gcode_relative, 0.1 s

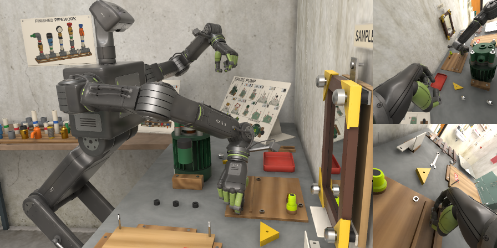R 538 -194 6, 0 0 -100, 1 -100 0, 3, tips 17 33 106, 19 59 108, 6 44 66, -10 41 58, -21 40 53. L 372 297 337, 0 -26 -97, -82 55 -15, 8, tips 18 -30 106, 18 -64 108, 6 -43 74, -10 -40 66, -22 -39 60. Base. Camera 723 -1034 487, -36 90 -25, 93 36 -5

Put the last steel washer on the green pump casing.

T1 G91 G1 X-0.6 Y0.6 Z8.5 A-0.1 B0.0 C0.2 S0.0
T1 M100 (middle) 0.0 1.0 -1.5
T1 M100 (ring) -0.9 0.6 -0.3
T2 G91 G1 X0.0 Y0.0 Z0.0 A0.0 B0.0 C0.0 S8.7
